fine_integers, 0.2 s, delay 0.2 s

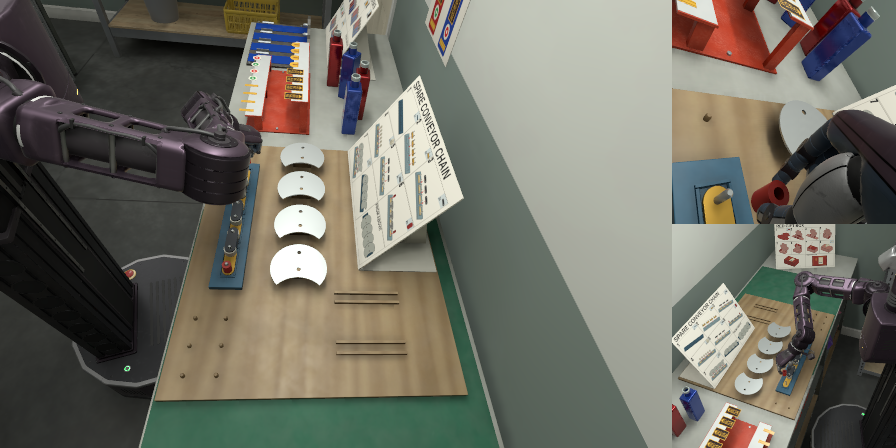R 421 18 921, 0 0 -100, 89 46 0, 7, tips 12 25 104, 13 52 106, 6 38 54, -9 35 49, -18 34 44. Base. Camera 364 -677 1527, 27 56 -78, 94 -31 11
42092,1816,92122,16348,26819,-34,696,1248,2527,10412,1305,5206,10551,569,3761,5396,-877,3467,4857,-1805,3411,4416,0,0,0

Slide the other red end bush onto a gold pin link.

41518,3769,90802,16039,26937,34,0,1285,3252,10238,1406,4472,10351,568,3761,5385,-896,3485,4832,-1769,3409,4413,-19,8,-1
